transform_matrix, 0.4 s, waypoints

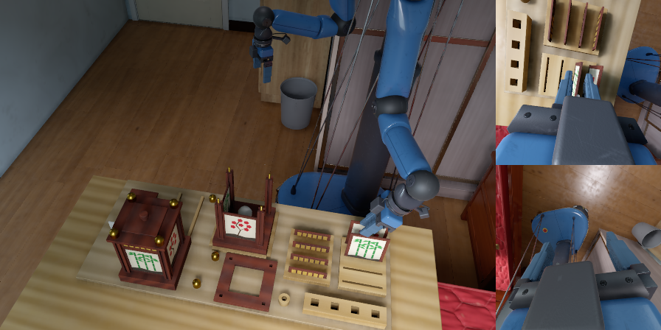R 310 -225 983, 0 0 -100, 0 -100 0, 94. L 282 524 943, 36 -22 -91, -52 -86 0, 22. Base. Camera 829 1082 1940, -23 -65 -72, -94 33 0
right matrix: 1.000 0.002 0.005 0.310 0.002 -1.000 -0.001 -0.225 0.005 0.001 -1.000 0.983; gripper: 0.094
left matrix: 0.776 -0.517 0.361 0.282 -0.467 -0.856 -0.222 0.524 0.424 0.004 -0.906 0.943; gripper: 0.022
base: 0.000 0.000 0.000

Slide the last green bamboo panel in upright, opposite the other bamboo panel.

left matrix: 0.775 -0.518 0.362 0.281 -0.469 -0.855 -0.220 0.525 0.423 0.001 -0.906 0.899
